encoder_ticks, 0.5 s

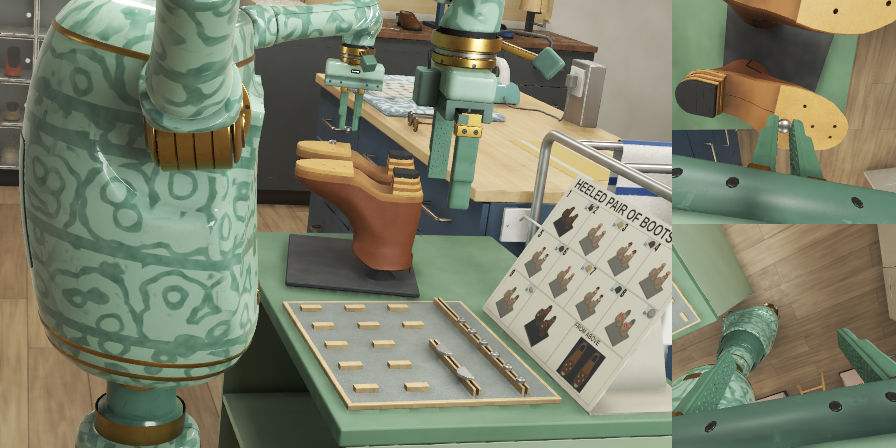R joints 13 130 10 122 164 -100 61, 319 -351 432, 0 0 -100, 0 -100 0, 110. L joints 91 90 -78 66 128 -121 -76, 330 696 275, -1 -1 -100, -100 5 1, 13. Torso joints 368. Base. Camera 84 -1454 702, 11 95 -28, 99 -8 10
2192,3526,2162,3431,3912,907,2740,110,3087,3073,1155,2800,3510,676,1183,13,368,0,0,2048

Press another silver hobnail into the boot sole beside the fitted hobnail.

2192,3526,2163,3431,3912,907,2740,110,3060,3074,1137,2768,3482,744,1100,0,368,0,0,2048
